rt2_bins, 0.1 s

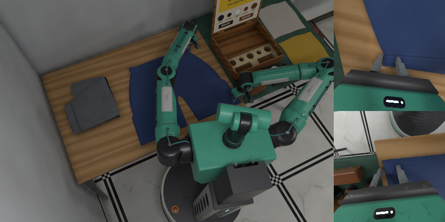R 415 -218 16, 0 0 -100, -34 94 0, 41. L 787 11 17, 0 -1 -100, -27 96 -1, 38. Base. Camera -282 352 1559, 40 -9 -91, -16 -99 3

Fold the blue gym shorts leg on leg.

0 128 128 127 128 128 128 160 128 128 126 128 128 128 167 128 128 128
